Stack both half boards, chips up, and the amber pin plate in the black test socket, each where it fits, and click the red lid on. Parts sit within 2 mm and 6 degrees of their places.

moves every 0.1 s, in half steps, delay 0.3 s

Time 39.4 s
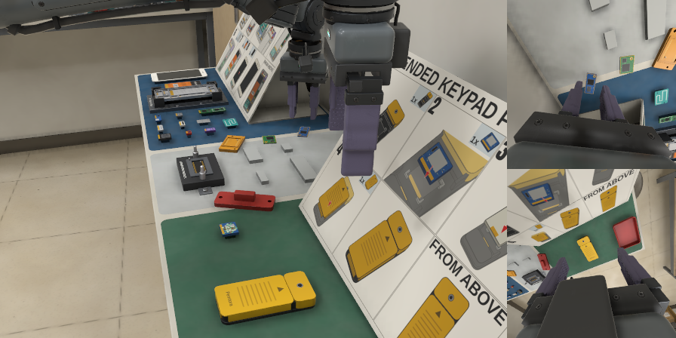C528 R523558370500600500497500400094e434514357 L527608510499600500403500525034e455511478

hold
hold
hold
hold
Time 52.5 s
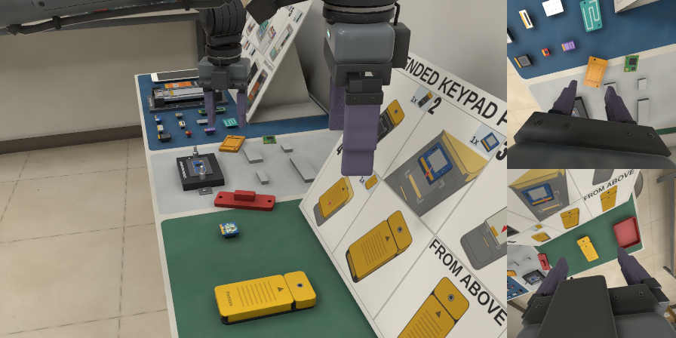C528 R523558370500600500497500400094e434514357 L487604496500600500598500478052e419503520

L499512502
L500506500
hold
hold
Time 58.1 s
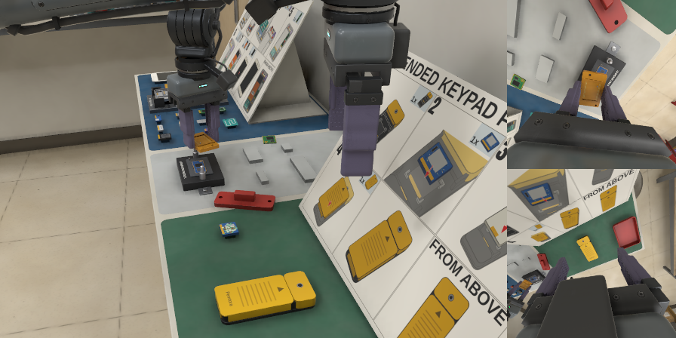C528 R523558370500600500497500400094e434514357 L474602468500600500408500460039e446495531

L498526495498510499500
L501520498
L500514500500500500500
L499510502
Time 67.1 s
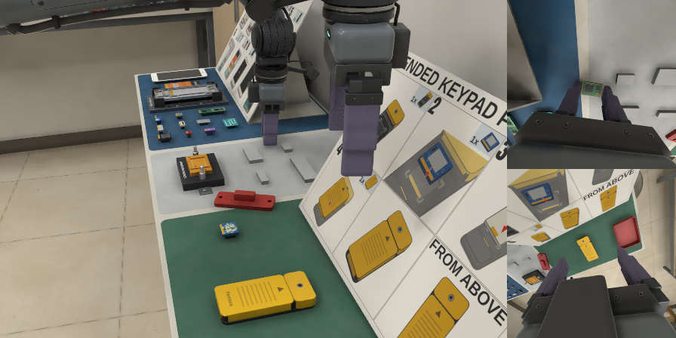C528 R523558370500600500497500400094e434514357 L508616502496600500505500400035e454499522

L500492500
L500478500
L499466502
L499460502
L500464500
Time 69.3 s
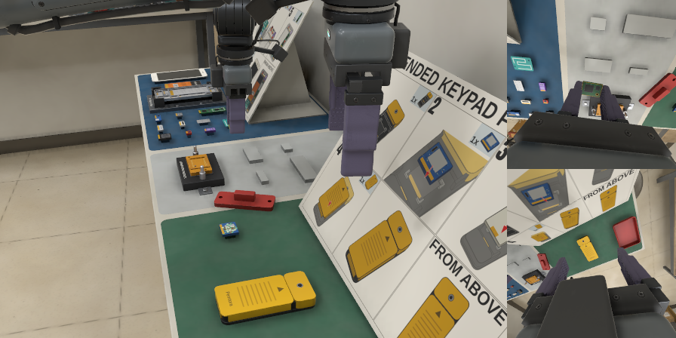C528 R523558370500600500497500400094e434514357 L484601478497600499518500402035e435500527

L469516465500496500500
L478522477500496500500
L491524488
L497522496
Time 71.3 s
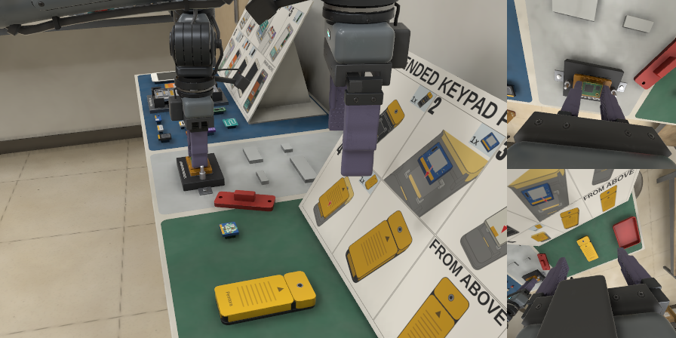C528 R523558370500600500497500400094e434514357 L473609465497600499523500403035e431503522

L500504500
L500502500
hold
hold
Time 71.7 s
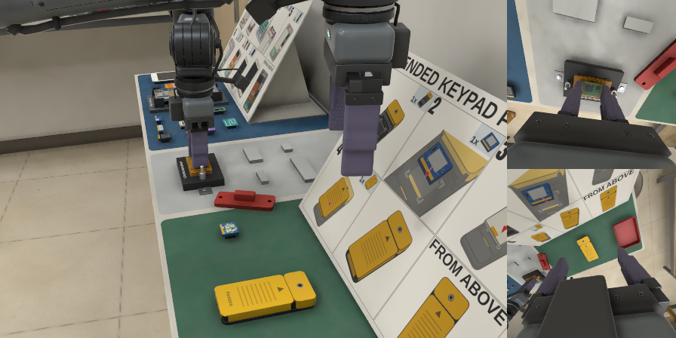C528 R523558370500600500497500400094e434514357 L473609466497600499524500403035e431503522

hold
hold
L500500500500500500505
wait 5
L500492500
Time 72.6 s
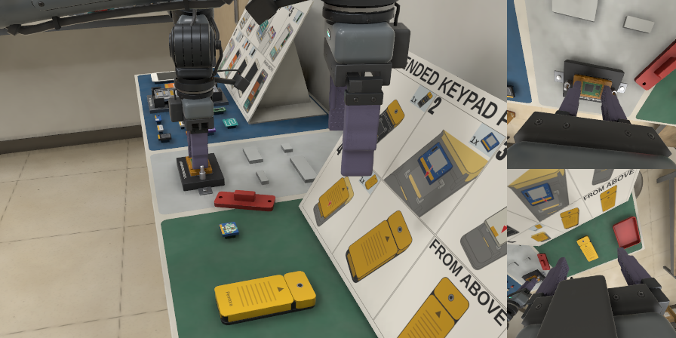C528 R523558370500600500497500400094e434514357 L473610466497600499524500403040e431503522

L500476500
L500468500
L500472500
L500478500
L500486500
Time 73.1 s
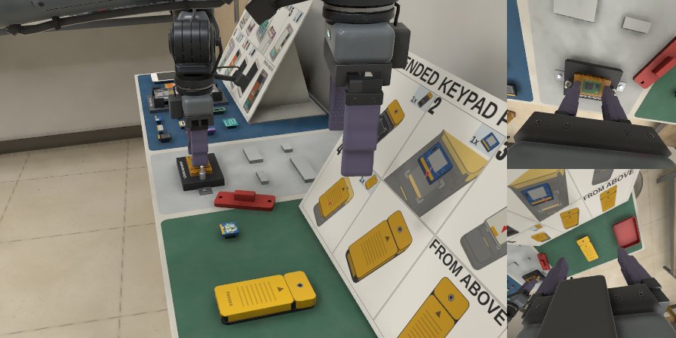C528 R523558370500600500497500400094e434514357 L473606466497600499523500403040e430503523

hold
hold
hold
L512498486500506500489
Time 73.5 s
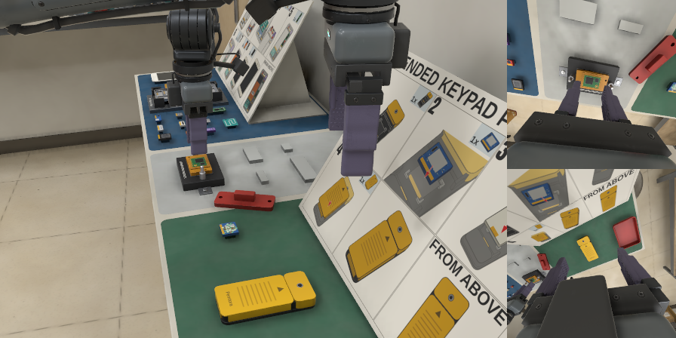C528 R523558370500600500497500400094e434514357 L473602466497600499524500403040e429502524

L526498469500516500500
L546498445499526497500
L558498431499532497500e553524445
L562498429499534497500e556522439
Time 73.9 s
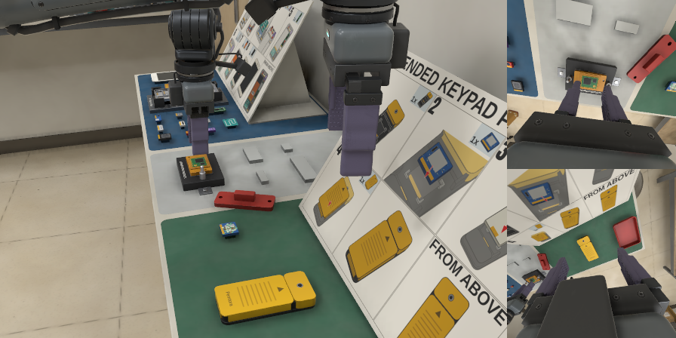C528 R523558370500600500497500400094e434514357 L476602462497600499518500402040e432504521

L556498435499532497500
L547502448502526496500
L536508458501520498500
L525516470500514500500
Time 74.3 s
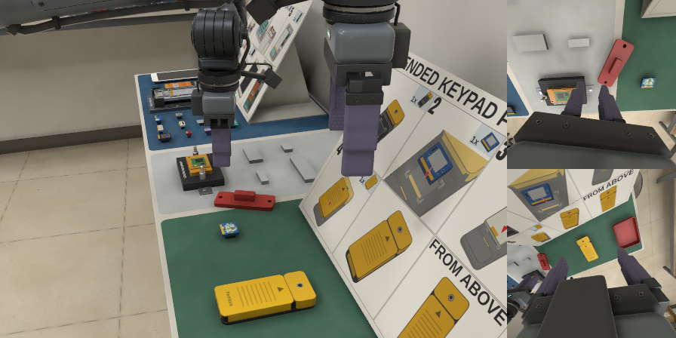C528 R523558370500600500497500400094e434514357 L489601447499600499493499400029e444508509

L517520482500508500500
L508518490499504497500
L502514496
L502510501500500500500
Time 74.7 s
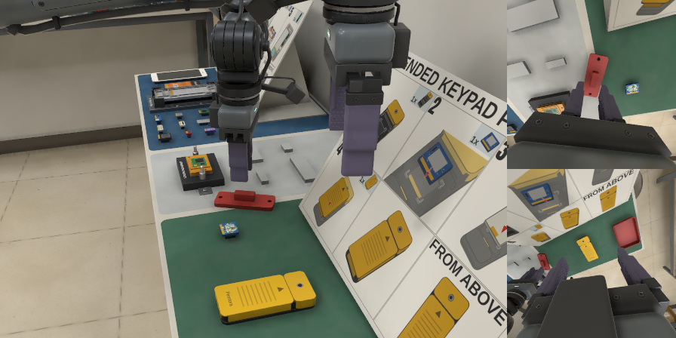C528 R523558370500600500497500400094e434514357 L495605440499600500481500402029e452509502

L501506498
hold
hold
hold
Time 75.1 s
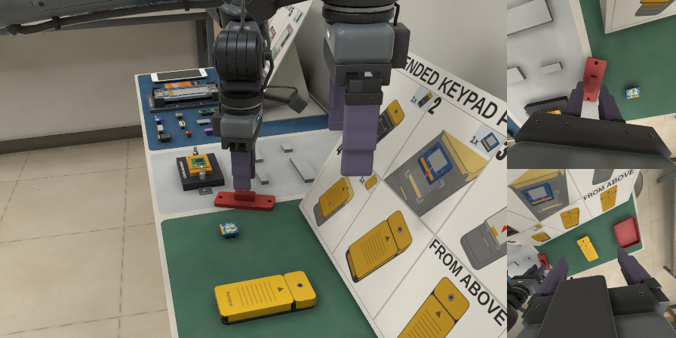C528 R523558370500600500497500400094e434514357 L495607439500600500481500402029e453509501

hold
hold
L499510502
L499520502500502500500
L500522500
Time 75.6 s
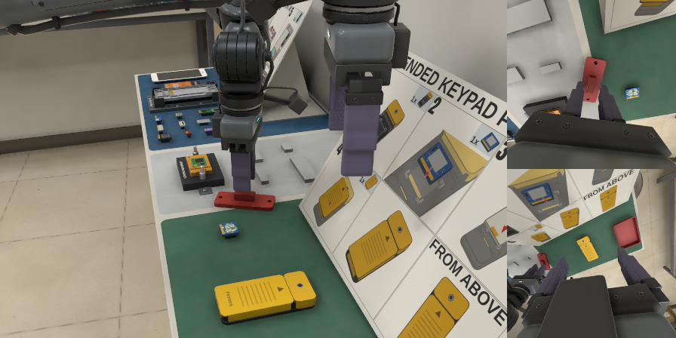C528 R523558370500600500497500400094e434514357 L495607439500600500481500402029e453509501

L500520500
L500516500
L500512500
L501510498
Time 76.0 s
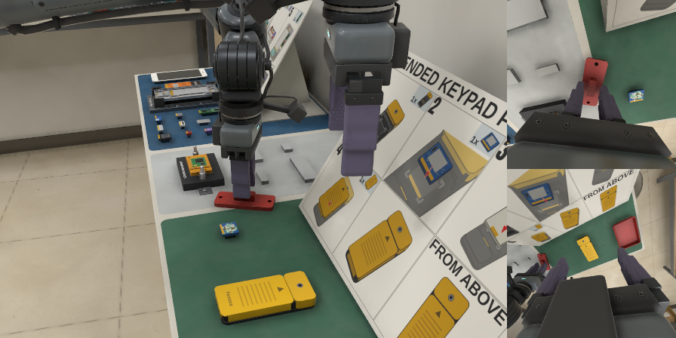C528 R523558370500600500497500400094e434514357 L495612440500600500480500402029e454508500

L500506500
L500502500
L500502500
hold
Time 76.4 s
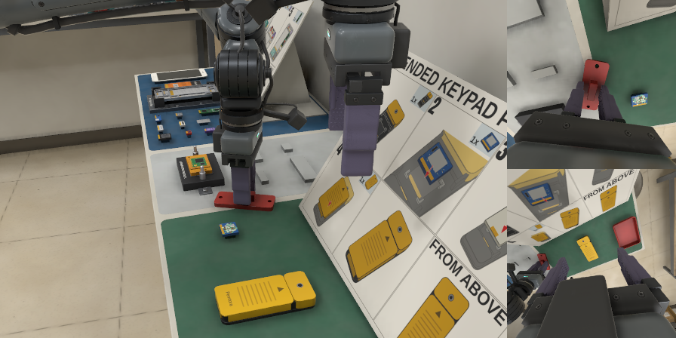C528 R523558370500600500497500400094e434514357 L495614440500600500480500402029e455509499

hold
L500500500500500500470
hold
hold
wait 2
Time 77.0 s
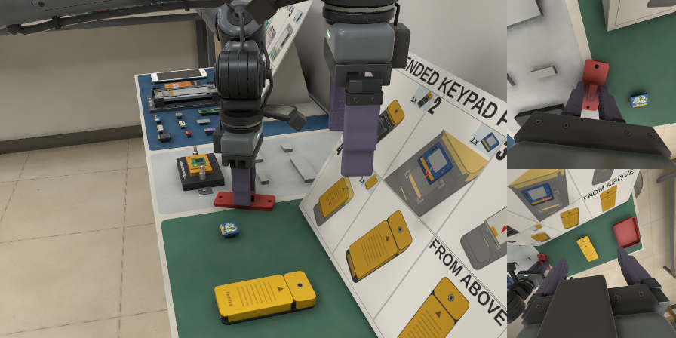C528 R523558370500600500497500400094e434514357 L495614440500600500480500402029e455509498

hold
L500498500
L500486500
L499472502
L499462502
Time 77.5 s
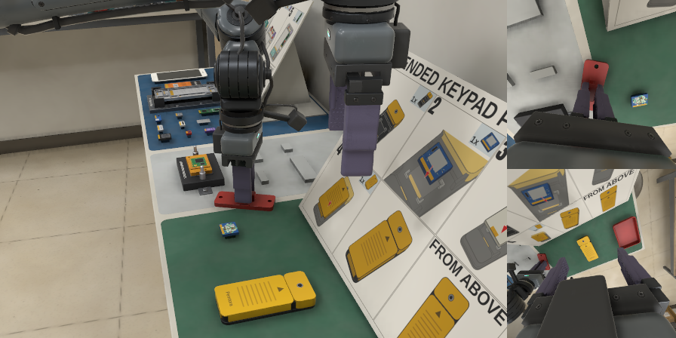C528 R523558370500600500497500400094e434514357 L495614440500600500480500402013e455509499

L500458500
L502466501
L500478500
L498488499
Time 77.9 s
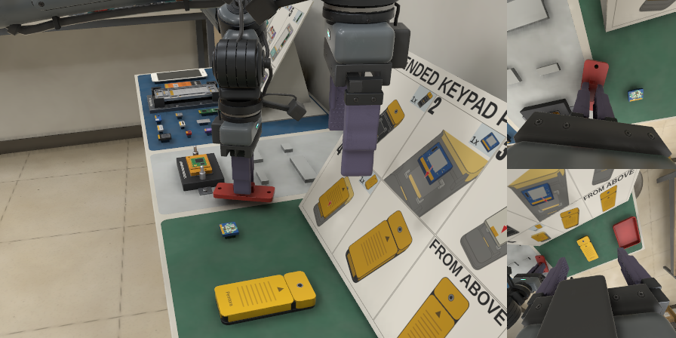C528 R523558370500600500497500400094e434514357 L495607440500600500480500402013e453508502

L500494500
hold
hold
hold
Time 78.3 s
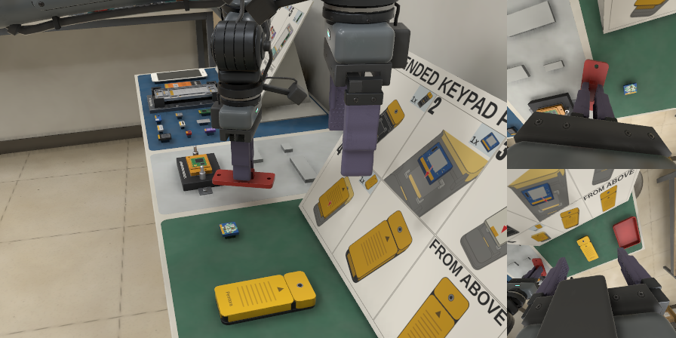C528 R523558370500600500497500400094e434514357 L495603440500600500480500402013e452508502

L493492508500510500500e492500510
L483486518500526500500e492494523
L469486536500546500500e498484545
L460488549500562500500e504474564
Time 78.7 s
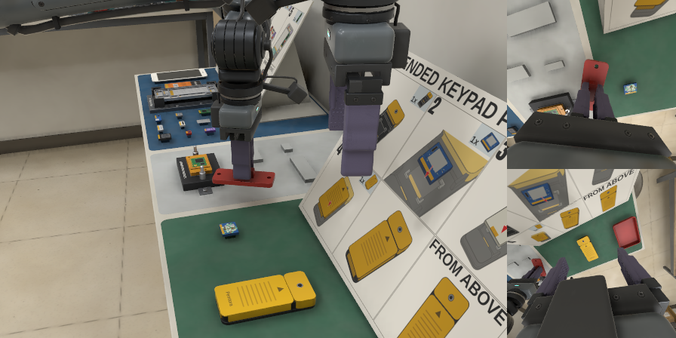C528 R523558370500600500497500400094e434514357 L494602441500600500474500403013e452508503

L456490556500570500500e506468569
L454494555499570502500e507466566
L457500549499564502500e506468556
L465502543500556500500
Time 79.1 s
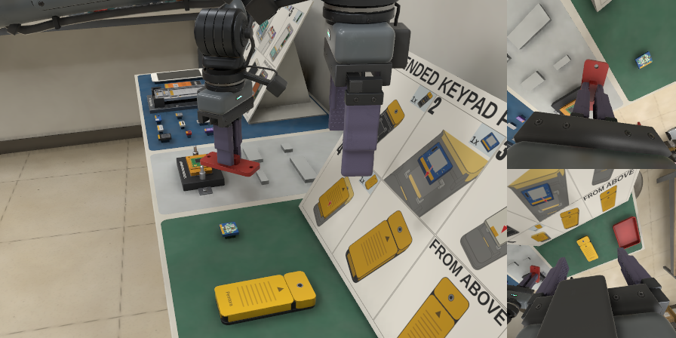C528 R523558370500600500497500400094e434514357 L485599452501600500432501427013e452503516

L470502534500546500500
L477502530500538500500
L479506525500530500500
L485508519500524500500
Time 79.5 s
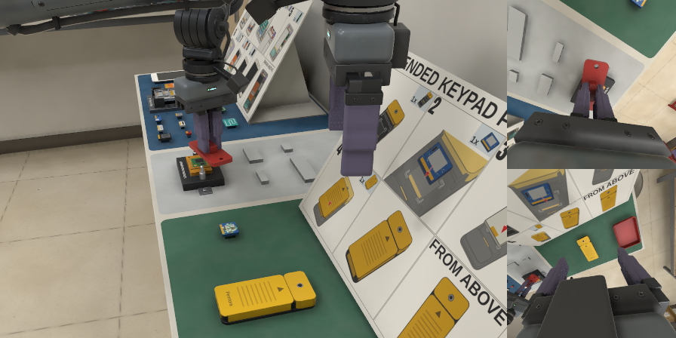C528 R523558370500600500497500400094e434514357 L478599460500600500410500456013e454496527

L489508512500518500500
L493508508500512500500
L496508507500508500500
L498508504
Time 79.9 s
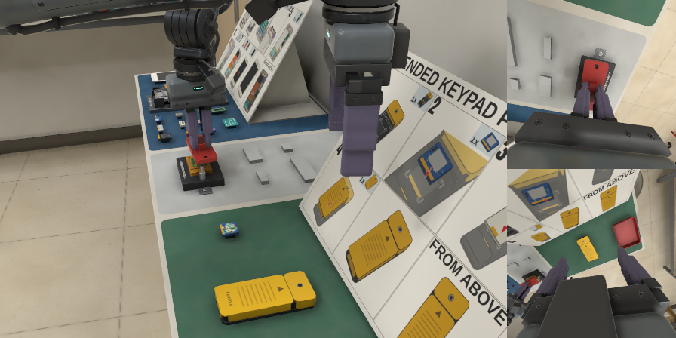C528 R523558370500600500497500400094e434514357 L475601465500600500403500475013e454493530

L497506501
hold
hold
L502500501
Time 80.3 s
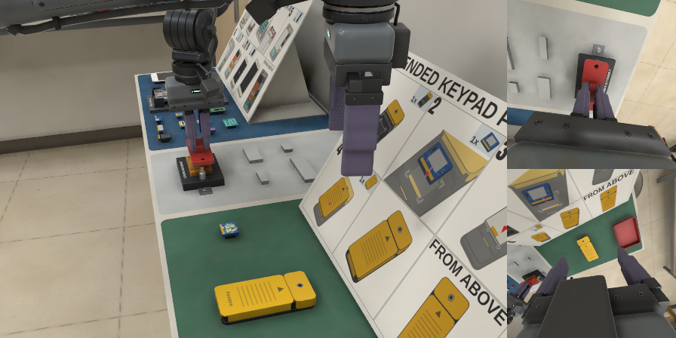C528 R523558370500600500497500400094e434514357 L474603465500600500402500479013e454493531

hold
hold
L500500500
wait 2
L497502501500498500500
L495506502500496500500
L496506500
L498506499
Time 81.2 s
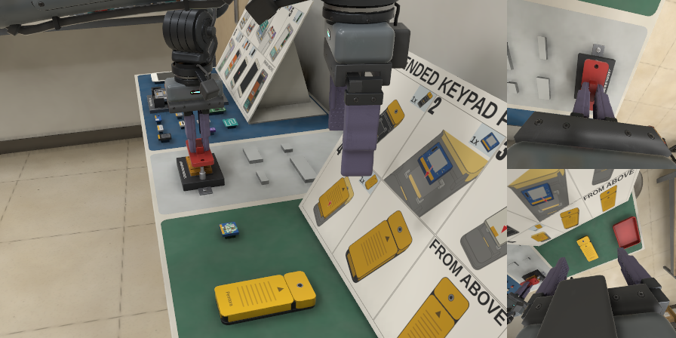C528 R523558370500600500497500400094e434514357 L474603466500600500402500478013e454493531

L500510500
L500512500
L500512500
L500510500
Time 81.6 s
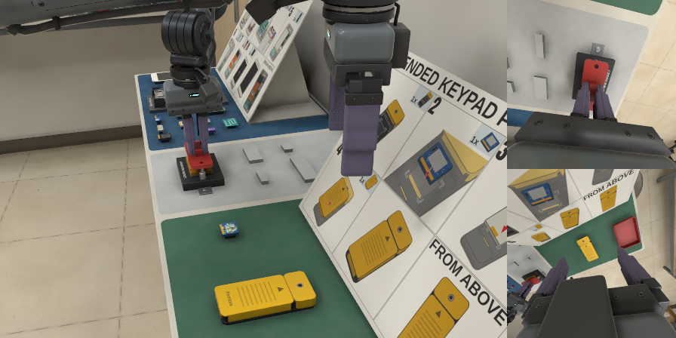C528 R523558370500600500497500400094e434514357 L473605466500600500403500477013e454494530

L500510500
L500510500
L500512500
L500512500
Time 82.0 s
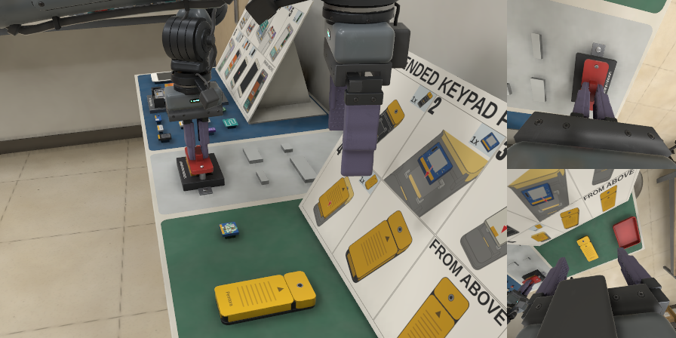C528 R523557370500600500497500400094e434514357 L473607466500600500403500477013e454494529

L500512500
hold
L500508500
L500504500
L500500500
L500498500
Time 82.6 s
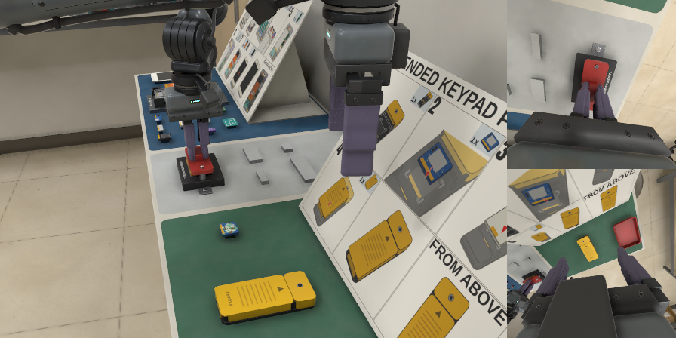C528 R523558370500600500497500400094e434514357 L473607466500600500403500477013e454495529

hold
hold
hold
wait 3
L500500500500500500517
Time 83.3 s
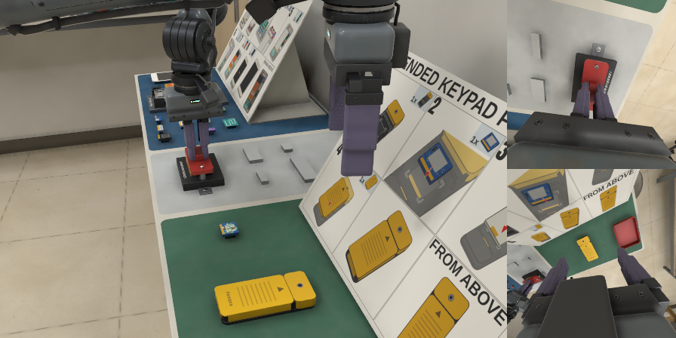C528 R523557370500600500497500400094e434514357 L473607466500600500403500477013e454494529

hold
hold
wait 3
L500498500
L500484500
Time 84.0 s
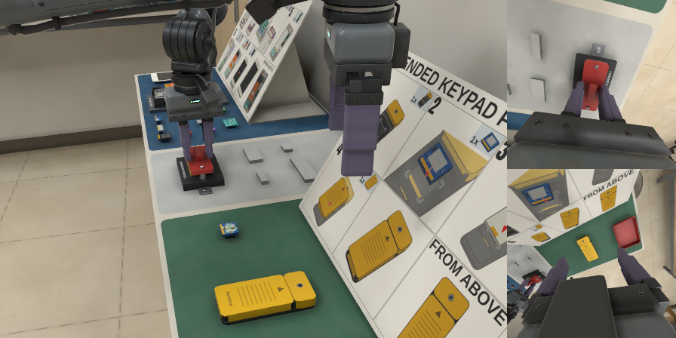C528 R523558370500600500497500400094e434514357 L473607466500600500403500477030e454494529

L500466500
L502444501
L502430501
L500434500
L500444500
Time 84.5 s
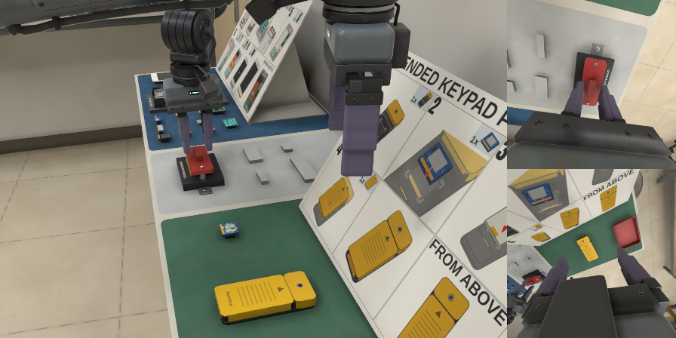C528 R523558370500600500497500400094e434514357 L473599466500600500403500477030e454492532

L500460500e495494509
L502474501
L498486499
L501492498
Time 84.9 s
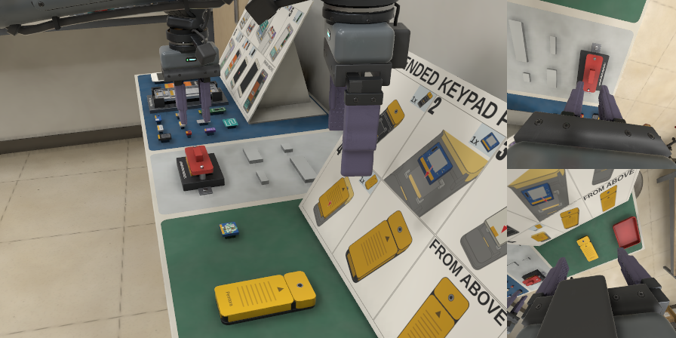C528 R523557370500600500497500400094e434514357 L474587466501600500403501477030e454489536

hold
L500500500
hold
hold
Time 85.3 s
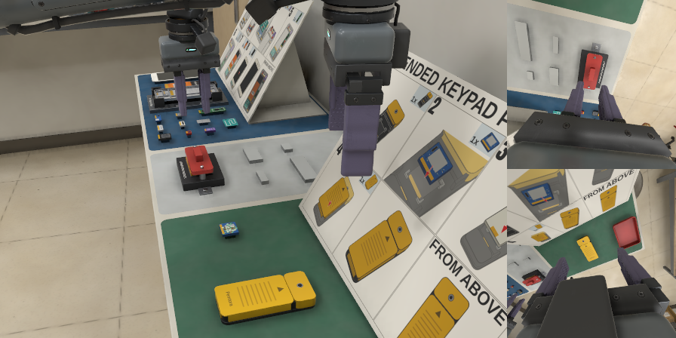C528 R523558370500600500497500400094e434514357 L473584466500600500403500477030e454489536

hold
hold
hold
hold
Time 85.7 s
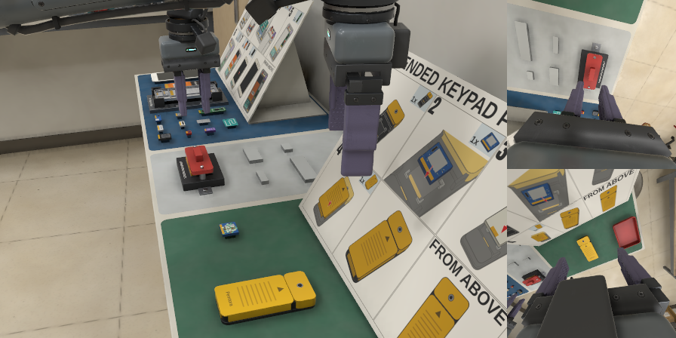C528 R523558370500600500497500400094e434514357 L473585466500600500403500477030e454489536

hold
hold
hold
hold
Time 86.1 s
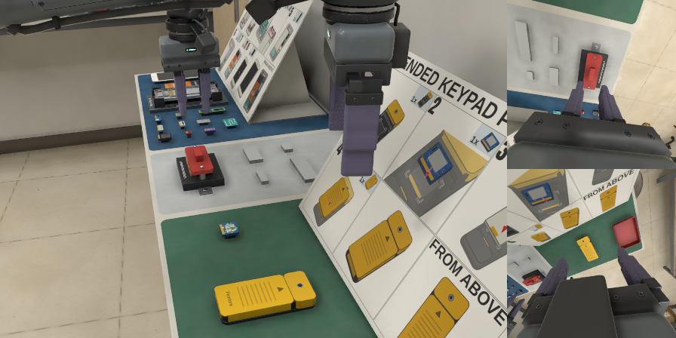C528 R523558370500600500497500400094e434514357 L473585466500600500403500477030e454489536

done
